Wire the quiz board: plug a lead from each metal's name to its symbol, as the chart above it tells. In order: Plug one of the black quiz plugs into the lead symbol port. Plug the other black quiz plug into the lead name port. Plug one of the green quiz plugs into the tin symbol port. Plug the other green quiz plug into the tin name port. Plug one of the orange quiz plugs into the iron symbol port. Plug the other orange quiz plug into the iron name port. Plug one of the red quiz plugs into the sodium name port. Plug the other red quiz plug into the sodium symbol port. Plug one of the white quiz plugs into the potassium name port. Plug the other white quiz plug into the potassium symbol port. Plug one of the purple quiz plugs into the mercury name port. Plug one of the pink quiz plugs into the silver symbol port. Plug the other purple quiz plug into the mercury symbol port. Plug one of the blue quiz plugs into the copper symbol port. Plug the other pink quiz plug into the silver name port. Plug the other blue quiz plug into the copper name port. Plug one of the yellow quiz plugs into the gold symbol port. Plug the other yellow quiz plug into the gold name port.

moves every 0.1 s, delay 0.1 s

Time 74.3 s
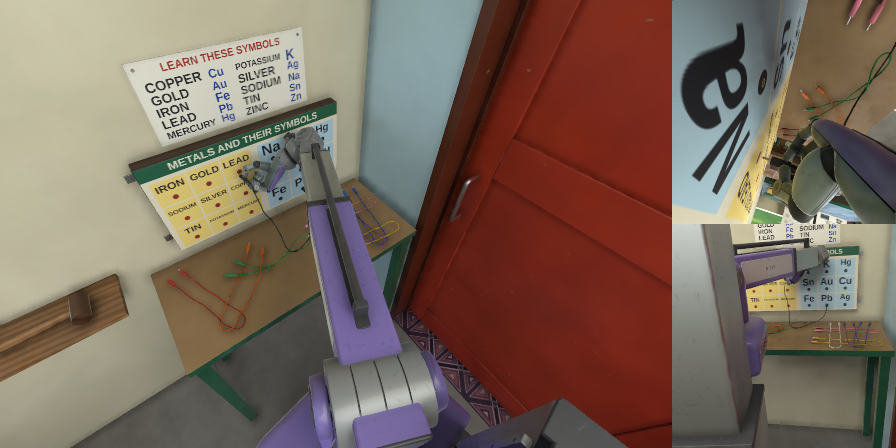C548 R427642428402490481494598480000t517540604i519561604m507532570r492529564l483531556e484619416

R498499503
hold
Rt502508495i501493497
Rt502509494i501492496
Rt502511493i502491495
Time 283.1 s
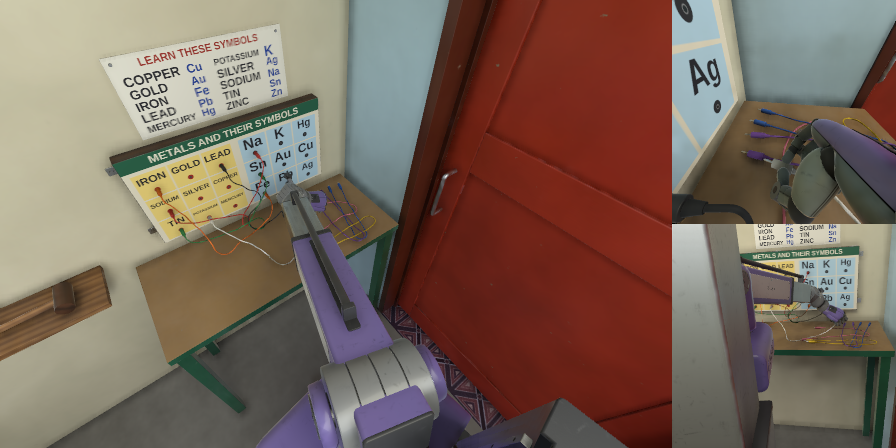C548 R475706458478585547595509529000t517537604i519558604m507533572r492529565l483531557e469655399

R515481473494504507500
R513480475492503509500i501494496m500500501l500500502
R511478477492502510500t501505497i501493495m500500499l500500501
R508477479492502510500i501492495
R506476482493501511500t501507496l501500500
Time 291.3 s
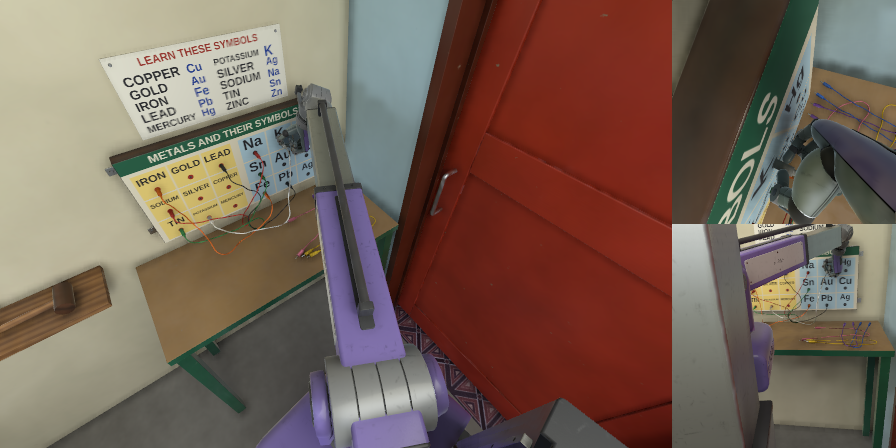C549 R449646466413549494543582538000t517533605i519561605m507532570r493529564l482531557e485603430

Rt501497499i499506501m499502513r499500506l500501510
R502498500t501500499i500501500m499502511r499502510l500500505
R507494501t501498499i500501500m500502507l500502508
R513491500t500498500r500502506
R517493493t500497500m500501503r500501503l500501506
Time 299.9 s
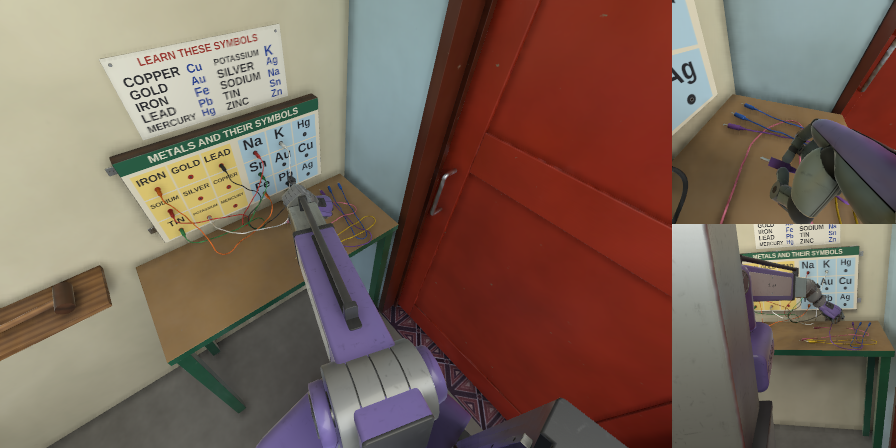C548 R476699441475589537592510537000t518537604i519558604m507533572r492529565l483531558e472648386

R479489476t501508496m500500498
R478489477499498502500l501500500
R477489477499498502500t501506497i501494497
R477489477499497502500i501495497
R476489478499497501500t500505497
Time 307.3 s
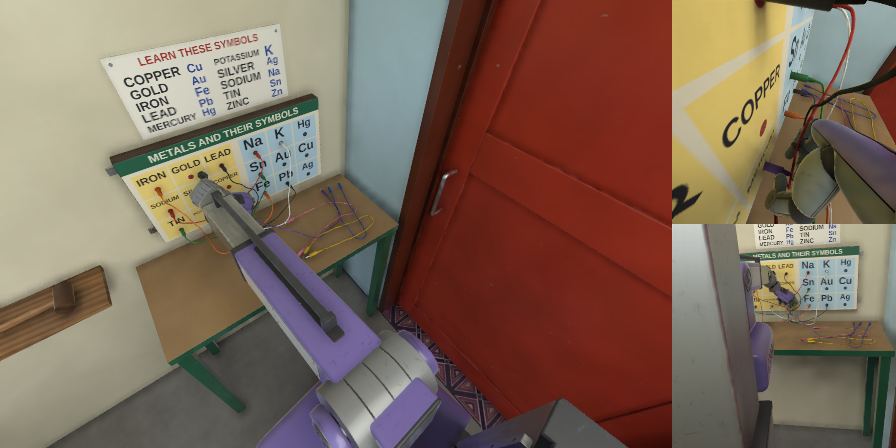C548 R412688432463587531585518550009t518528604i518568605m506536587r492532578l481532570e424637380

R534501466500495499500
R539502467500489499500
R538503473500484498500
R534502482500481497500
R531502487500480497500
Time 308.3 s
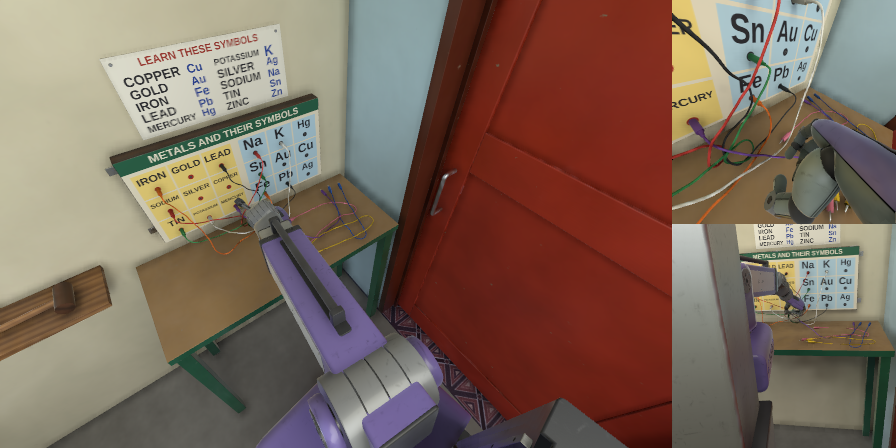C548 R441691416459590510548512587010t518527604i518568605m506536587r492532578l481532570e463639363

R527505504502480498500
R526505506502480499500
R525505508502480499500
R525506510502480500500
R524506511502480501500
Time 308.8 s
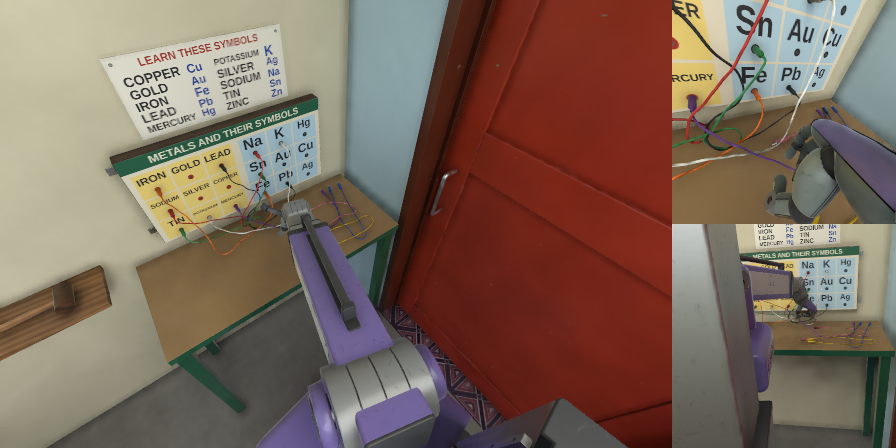C548 R453694419459591499517509598010t518527604i518568605m506536587r492532578l481532570e480642367

R522507512502480502500
R520507513502480502500
R518507515502480502500
R516507516502480502500
R513507516503480501500
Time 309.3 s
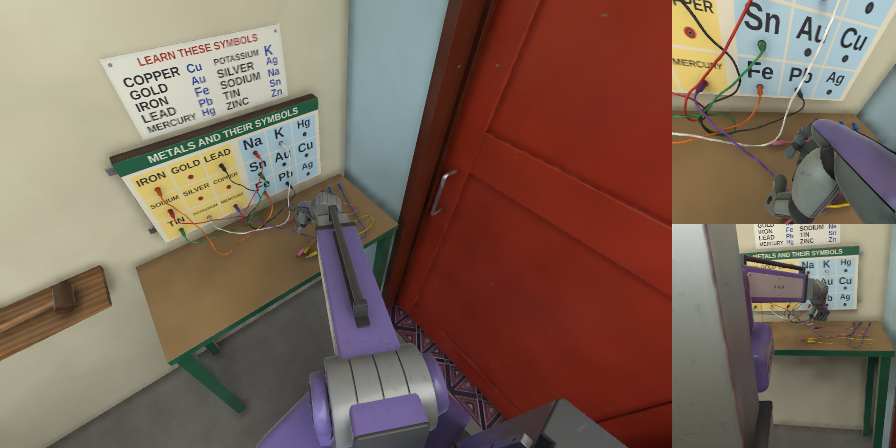C548 R462698425458590488484506599010t518527604i518568605m506536587r492532578l481533570e495647380

R510507518503480501500
R506508521502480501500
R502510525502480501500
R496511528501485501500
R490511530501490501500
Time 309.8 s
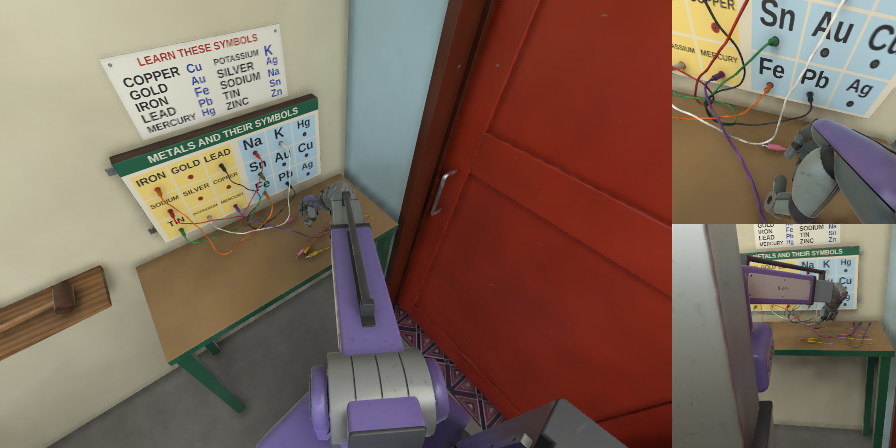C548 R465702435462590478454502589010t518527604i518568605m506536587r492532578l481533570e501652398

R488509527
R489506520
R493502510500500500500
hold
hold
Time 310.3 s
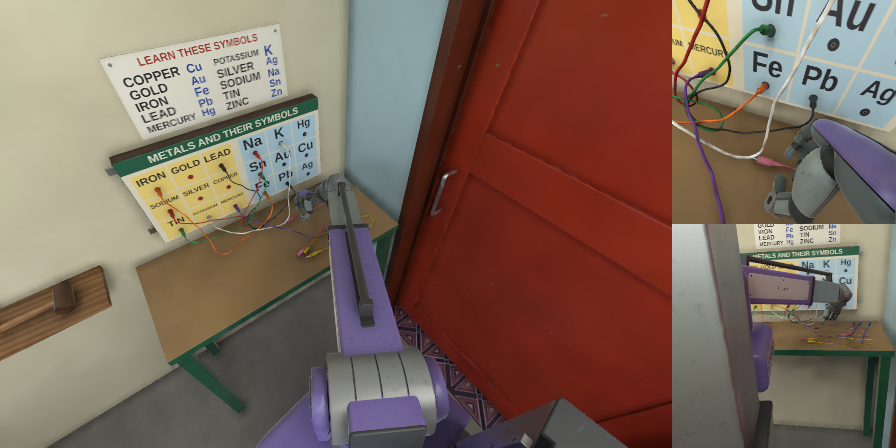C549 R461705443462590477450502586010t518527604i518568605m506536587r492532578l481533570e498655408

hold
R495505497499498499500t500501500i500499500
R489511495498497498500t500504499i501496499m500500498r500499498l501500499
R485515493497496497500t500501500i500499500m500501500r500500499l501500500
R485515494497496498500t500501500
R485514501498497499500m500500501l500500501
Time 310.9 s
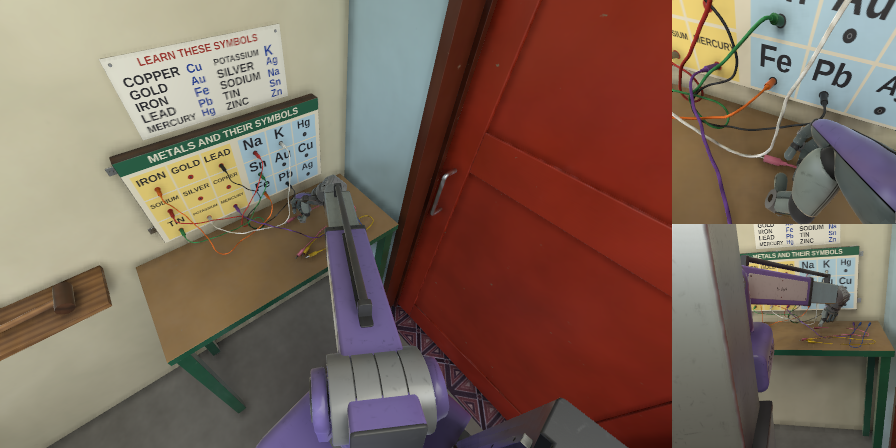C548 R457709441466590473447505584007t518529604i518565605m506536586r492531578l482532570e493658410

R488514510
R491514511
R495514507
R498511502
R500508501
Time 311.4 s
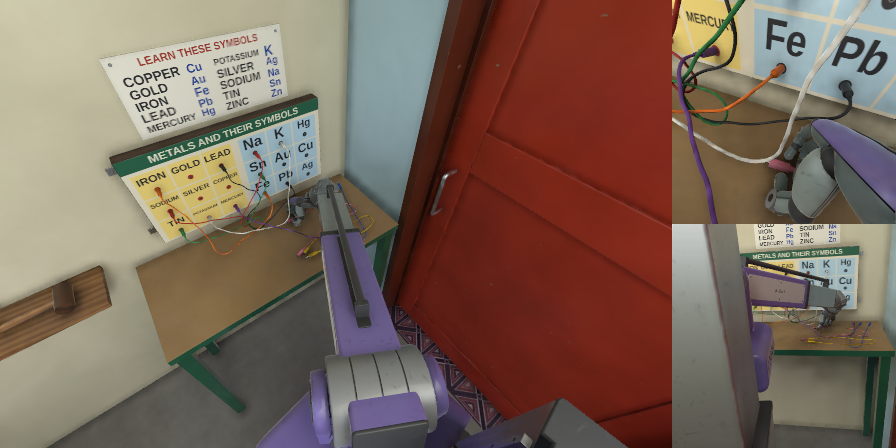C548 R452716445466590471445506583006t518529604i518565604m506536587r492532578l482532570e490664414

Rt500502500i500500502
R501506499t500505500i500498502
hold
Ri499498502
Rt499503501i500497502
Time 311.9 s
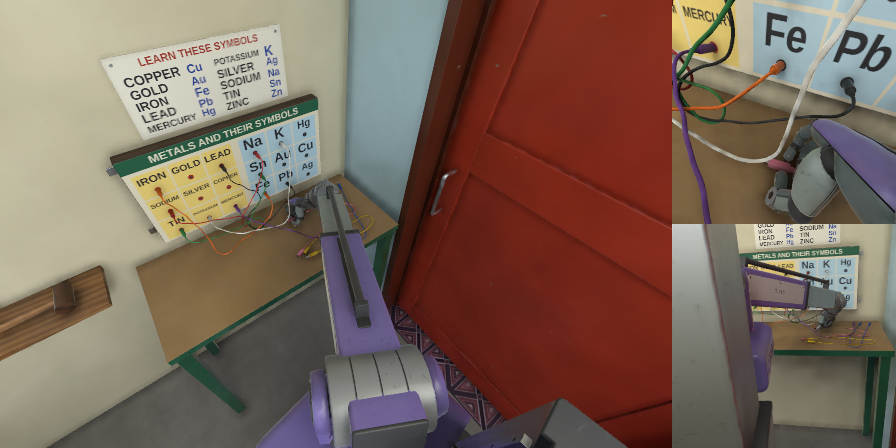C548 R455719449466590471445506583002t519532604i519561602m506536587r492532578l482532570e493666418

Rt499503501
R500505499t499503500i500497501
Rt498504501i499501502
Rt499502499i500498500m500500499l501500500
Rt499506497i501495498m500499496r500499496l501499497
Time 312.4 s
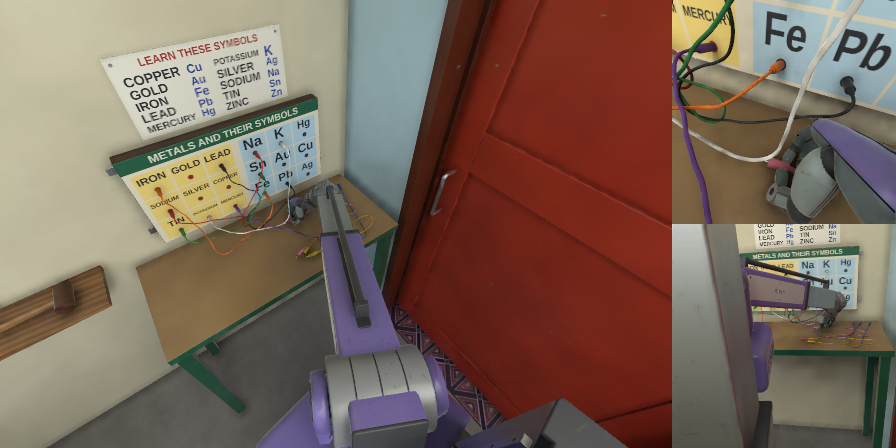C548 R455719449466590471445506583000t519534604i519558602m506536587r492532578l482532570e493666418

Rt499509496i501492497m500498496l502499496
Rm500498496r500499496
Rm500498496r500499496l502500496
Ri501493497m500498496r500499496l502500496
Rm500499496r500499496
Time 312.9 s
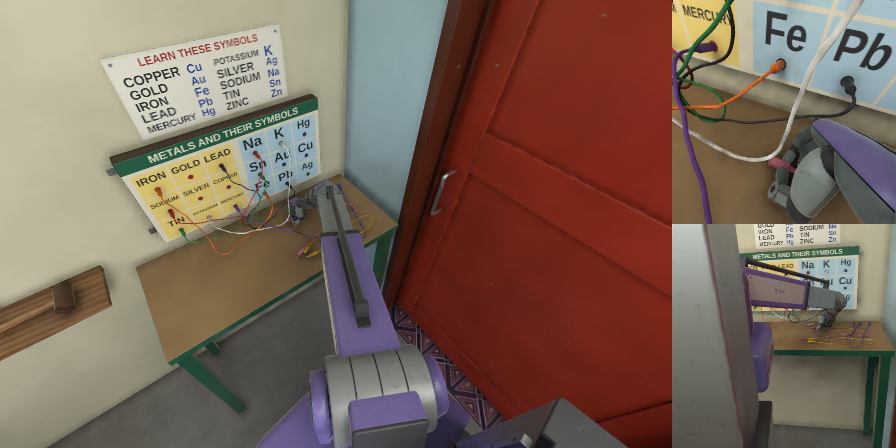C548 R455719449466590471445506583000t520536603i519557602m507534581r492530573l483531565e493666418

Rm500499496r500499496l501499496
R500503499m500499496r500499496l500499496
R500500499m500499496r500499496
R500497499m500499496r500499496l500500497
R500493498m500499496r500500496
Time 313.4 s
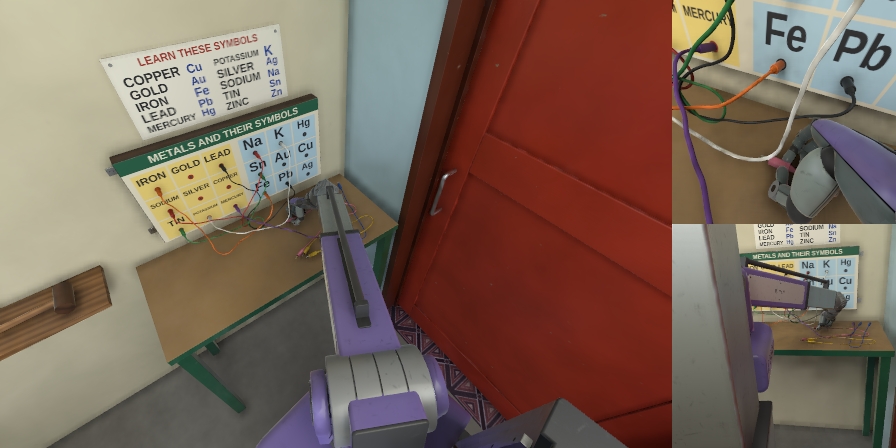C548 R455719449467590471445506583000t519537604i519557603m507532575r492529568l483530559e493666418

R503489495
R507486490t500504496i501495497m500500497r500500497l501501499
R510487487t500502498i501497499m500501498r499500497
R510489486m500501499l501501501
R512489484500502500500m500501501r499501499
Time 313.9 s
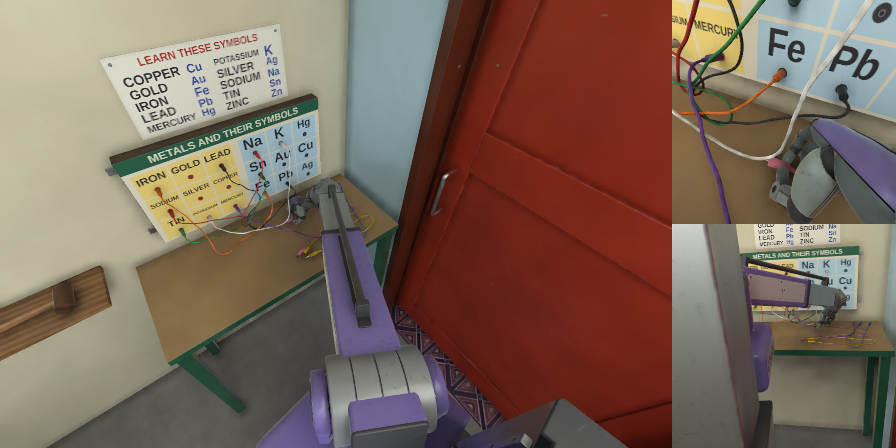C548 R455712441467590471445506583000t519537604i519558603m507532571r492529564l483531557e493659409

R517487481499504500500t499503498i500495498l500500502
R520486480497506500500
R519486483495508501500
R516488487493510501500l501500502
R513490492491511501500
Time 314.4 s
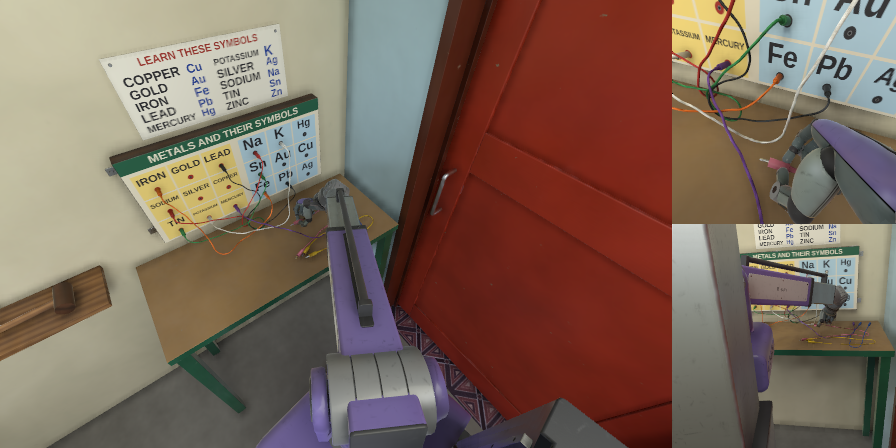C548 R462706433463588471453510588000t518536604i519558604m507533572r492529565l483531557e499654400

R511492495491511501500m500500501r500500499
R510493497491511501500
R510494497491511501500
R509494498491511502500
R509493499492511501500
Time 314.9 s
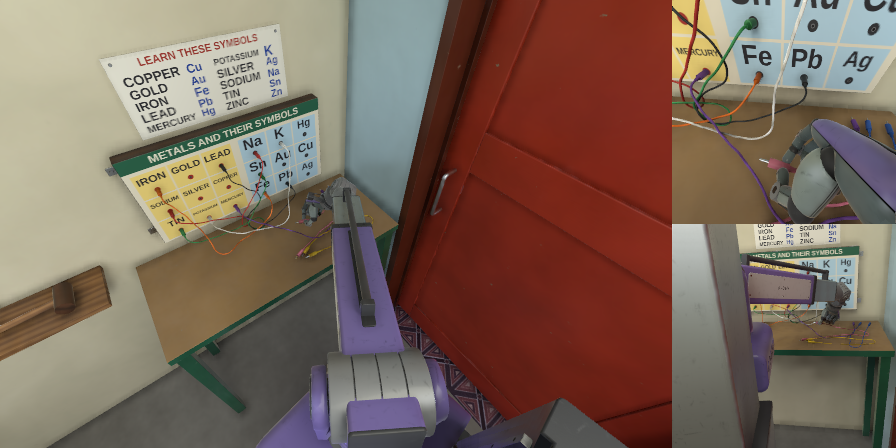C548 R467702431455582465470522593000t518536604i519558604m507533572r492529566l483531558e503650398

R509493500492511501500
R509494501492511501500
R509495501492511501500
R509495502492512501500
R509495503492512501500
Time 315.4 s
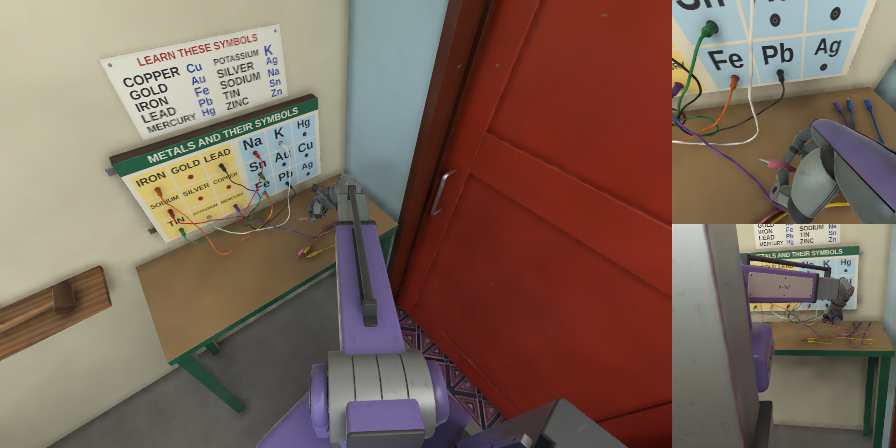C548 R471699431447577464487535593000t518536604i519558604m507533572r492529566l483531558e505648398

R509495503492512501500
R509495503492511500500
R509495503492511500500
R508495504492512500500
R508496504493512501500
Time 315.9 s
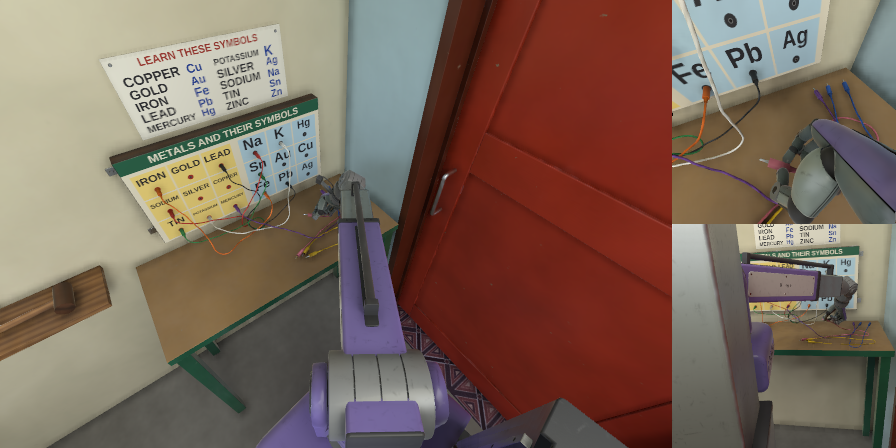C548 R475697433439571465504547588000t518536604i519558604m507533572r492529566l483531558e508645400

R508496505493512501500
R508496505493512501500
R508496505493512500500
R508496505493512500500
R508496505493512500500
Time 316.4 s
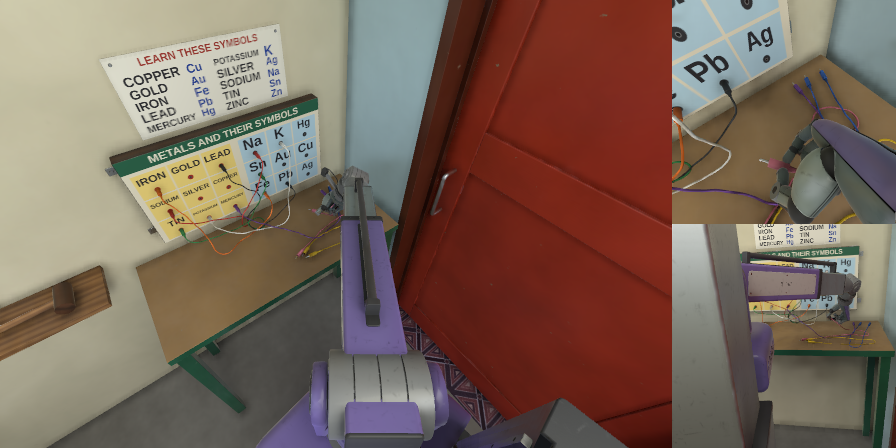C548 R479695435431566470521557579000t518536604i519558604m507533572r492529566l483531558e510643401

R508496506493512500500
R507497506493512500500
R507497507493512500500
R506497507493512500500
R506497507493512500500
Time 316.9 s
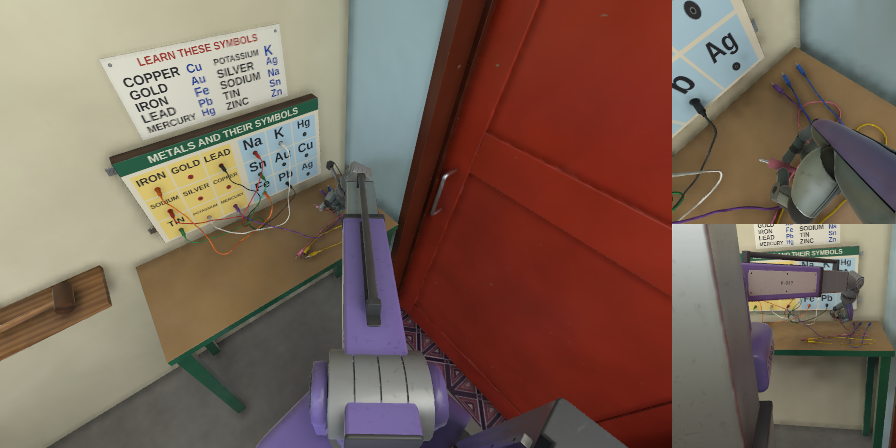C548 R482694439425563477535566566000t518536604i519558604m507533572r492529566l483531558e511641404

R506497507493513500500
R505497507494513500500
R505497508494513500500
R504497509494512500500
R503497510494512499500
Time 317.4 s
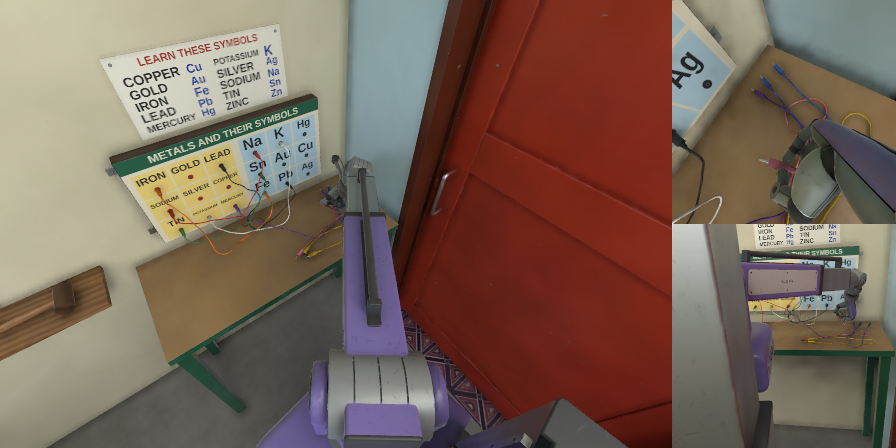C548 R485693443421560487547573550000t518536604i519558604m507533572r492529566l483531558e512640408

R502497511494512499500
R501497512494512499500
R499497517495511500500
R496497524496508500500
R495498524498505500500
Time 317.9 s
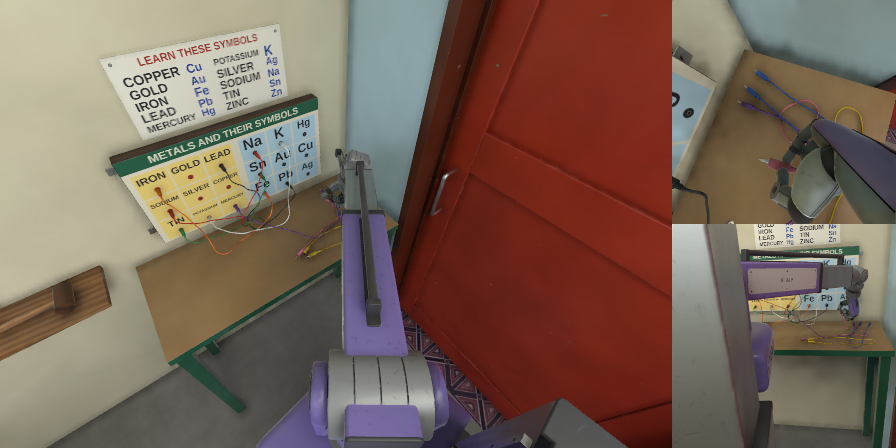C548 R485691450420560496556576533000t518536604i519558604m507533572r492529566l483531558e510638416

R496498514t501504497
Rt501505497i501494497m500500499r500500498l501500500
Rt501504498i501495498
R500499499l501500501
R499499502i501496498
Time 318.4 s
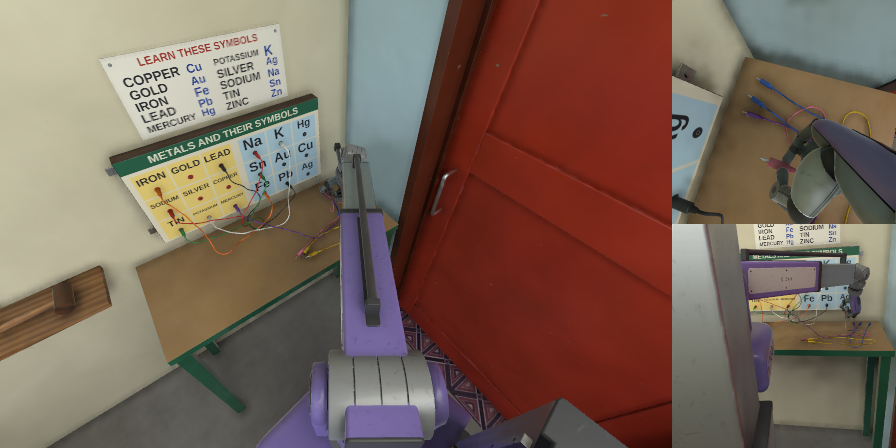C548 R484691455420560498557577530000t518536605i519557604m507533572r492529565l483531557e509638419

R494499511500499500500t500504497m500500501
R489499522500498500500
R485499529501498500500
R484498530501498500500
R484498526501498500500
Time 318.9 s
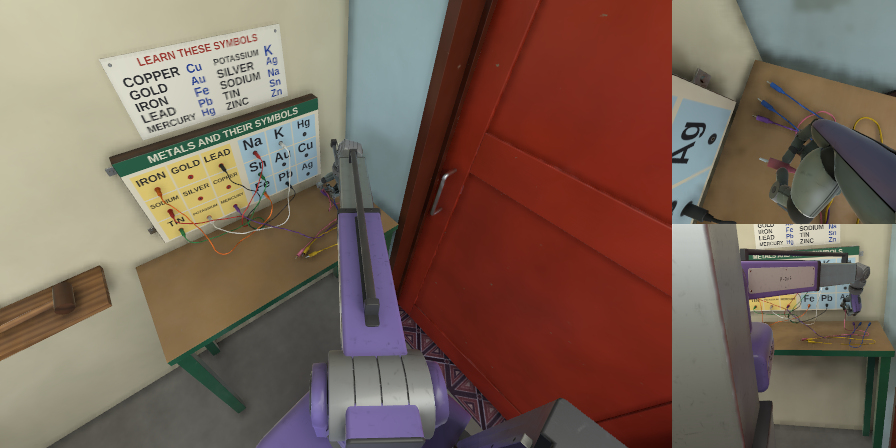C548 R480691463420560496556577531000t518536604i519558604m507532572r492529565l483531558e505638429

R485498522501498500500t500505497i501495497m500500499
R488499515t500506496i501494496l501500500
R492499511500499500500t500504497i501496497
R496499505l500500501
R499499502m500500501
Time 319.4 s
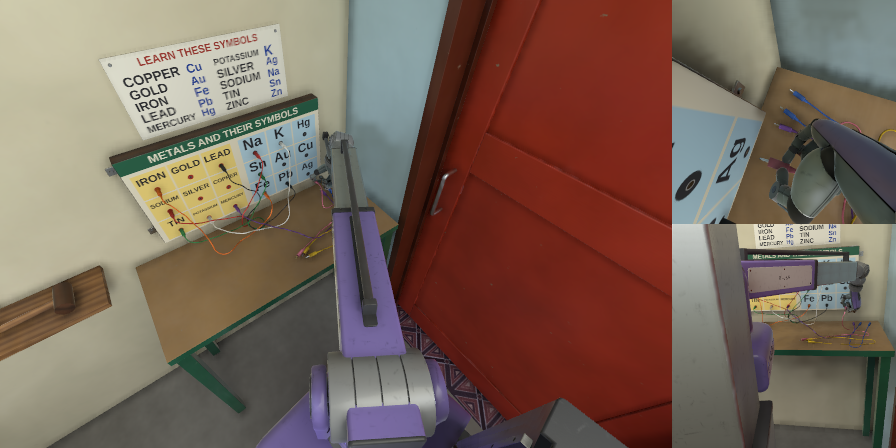C549 R474691472420560494555576533000t518536604i520557603m507532572r492529565l483531557e500638438

Ri500496498
hold
hold
R497499502500502499500t500505497i501495497
R495499505499503499500t500506496i501493496m500500499
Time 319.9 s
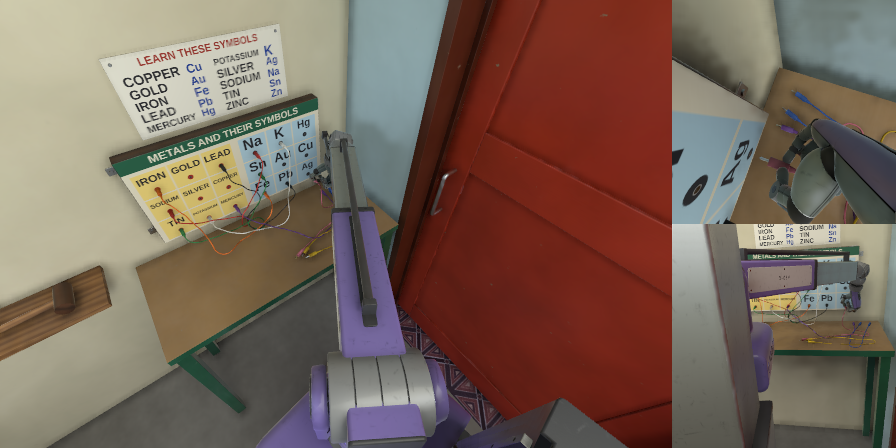C549 R474691473420560494555576533000t518536604i519558604m507532572r492529565l483531558e500638438

R494499506l501500500
R496499505t500507496i501493497m500500498r500500498
R496499504
R497499503l501500500
R498499502
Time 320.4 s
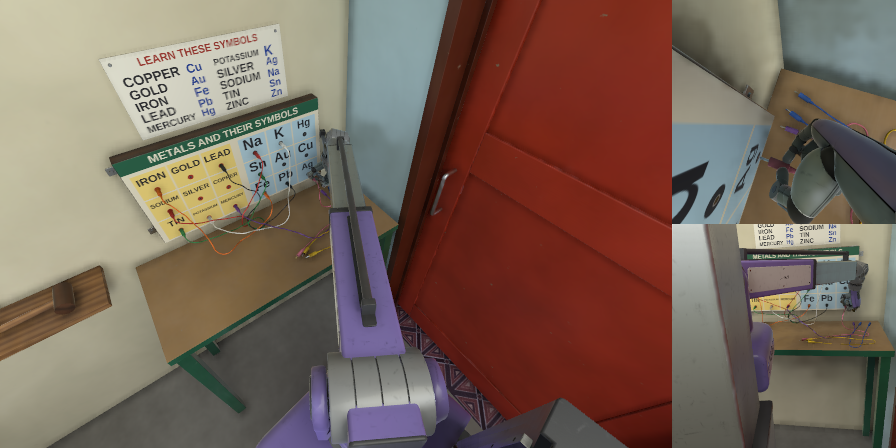C549 R471691476421561496557576531000t518536604i519557604m507532571r492529564l483531557e498637441

hold
Ri502493496
Ri501494496
hold
R500500500501500500500t501509494i501491495
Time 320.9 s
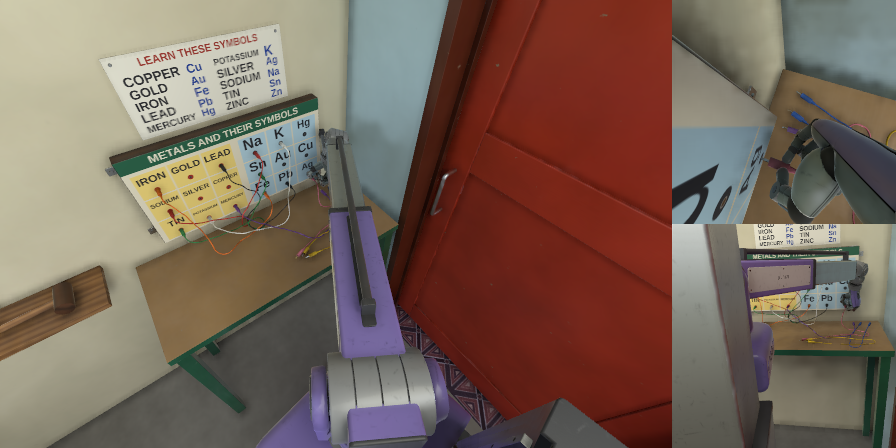C549 R471691476421561496557576531000t518536604i519557603m507532570r492529564l483531557e497637441

R500500501503500502500t501510494i502491495
R500500501504500502500
hold
R498499501
R497499502t502513492i502490494
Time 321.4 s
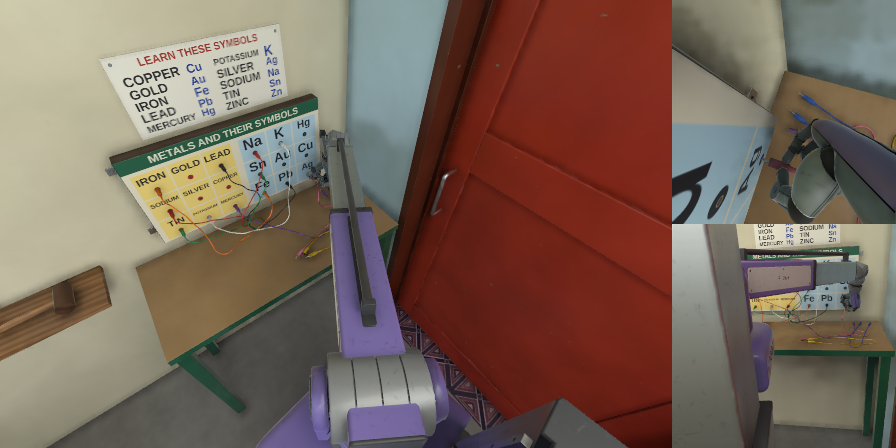C548 R471691477420560498556576534000t518536605i520557603m507532570r492529564l483531557e498638440

R496499504t502515490i502488492
R496499504t503517488i503486490
R495499505t504518487i504485490
R496499505t504520485i504484488
R495499506t504521484i504483487
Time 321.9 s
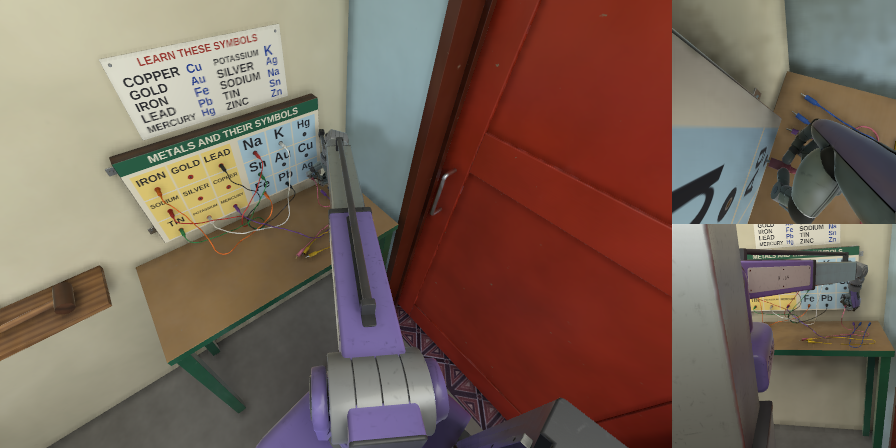C548 R470691478420560498556576534000t517537604i519556603m507532570r492529564l483531557e497638441

R494500506
R494500507
R493500507
R495500506
hold
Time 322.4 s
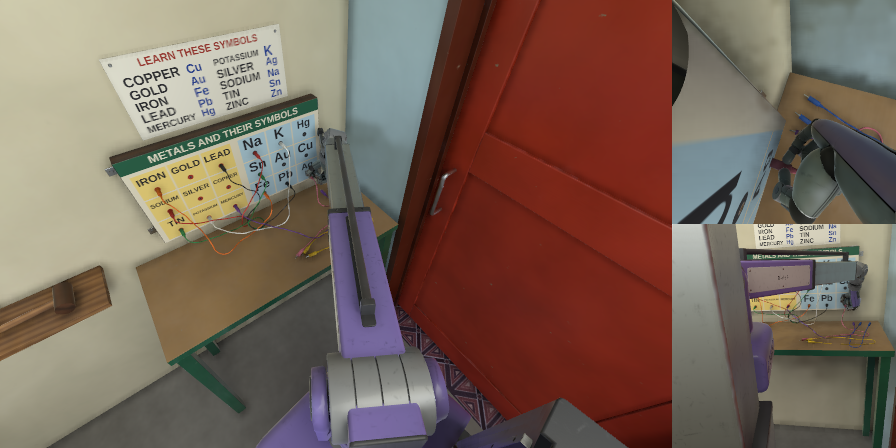C548 R472693483420560498556576534000t515538604i519556603m507532570r492529564l483531557e499640447

hold
hold
R498500501
R501499498t504516490i503486490
R501499498t501506497i501495497r500500499
Rt499500500i500501500r501500500
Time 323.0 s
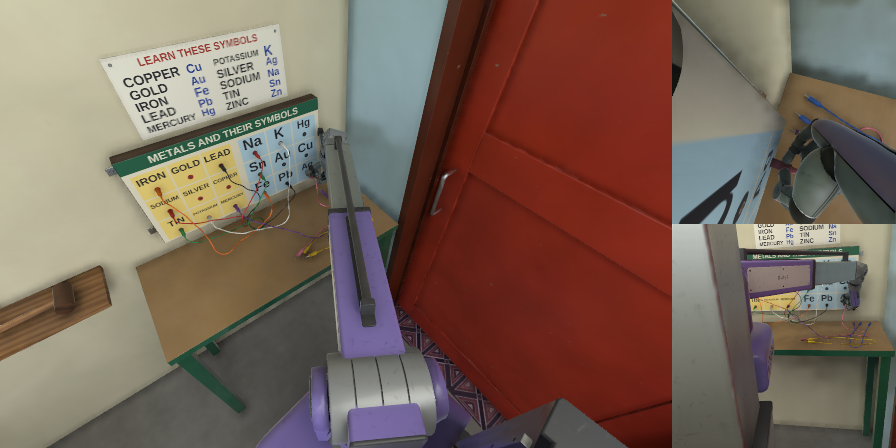C548 R472693483420560498556576534000t516537605i520556603m507532570r492529564l483531557e499640446

R500499499t499499499r499500500
Rt500499500i500501500r499500500
Rt500499499r499500500
Rt499497500i499503501
Rt499493499i498507502m500500504r500500503l500500502
Rt500492499i498509502m500500507r500499505l500500505
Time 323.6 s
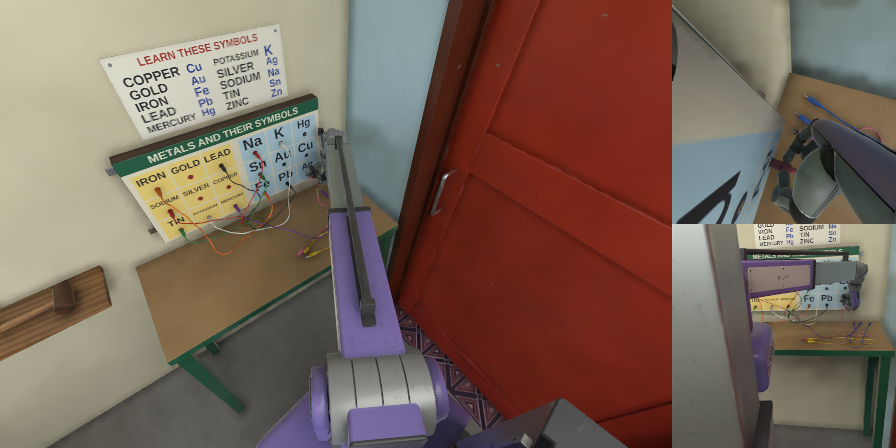C549 R469691479420560498556576534000t515533604i519561604m507532571r492529565l483531557e497638442

Rt502496500i499505501m500502511r499501509l500501510
R501498499t503500500m500501506r499502508l500501506
R506494500t502500500i500501500
R512490500t501499500i500502500m499501503r500501503l500501502
R516492493r500501503l500501506
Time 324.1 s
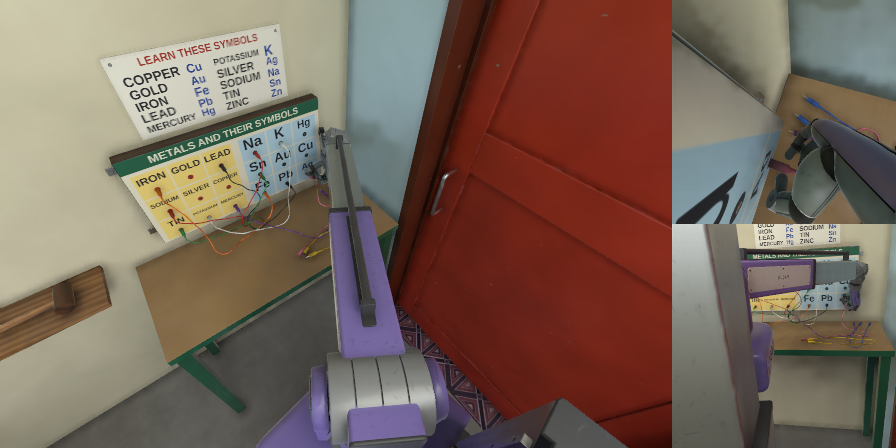C549 R472689479420560498556576534006t517529604i518567605m507533580r491531575l483531565e498637442

R517496483
R521501472503500496500t500499500m500501503l500501502
R526503465506501491500m500501503l500501502
R525506466509502487500m500501503
R521507471510502485500m500501503
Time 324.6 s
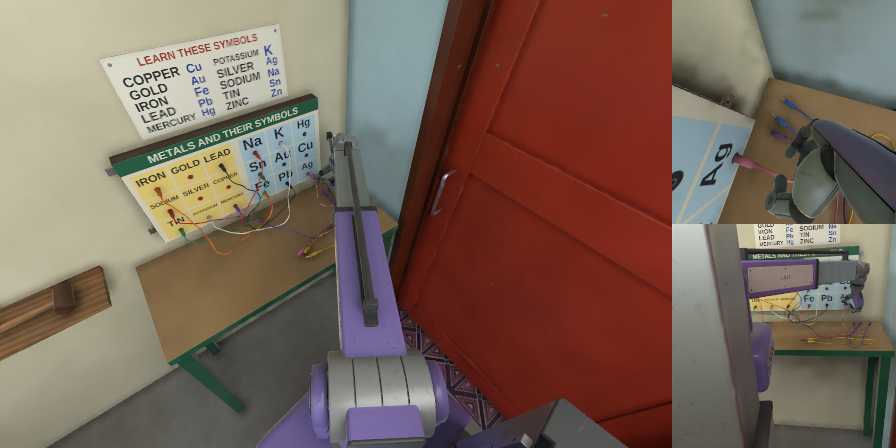C549 R482690467426567503563568538009t517527604i518568605m506535585r491532578l482533570e503636426

R516509478510502483500m500501502l500500501
R514509481511501483500
R512510486511501483500
R510511488511502483500
R507512492511502483500
